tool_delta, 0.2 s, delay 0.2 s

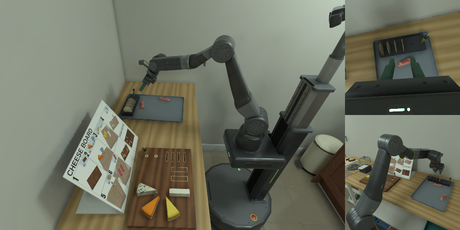R -182 619 1034, -53 84 9, 17 0 99, 38. Base. Camera 782, 1 63 77, 100 -2 0

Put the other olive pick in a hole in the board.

R528577533498500503500
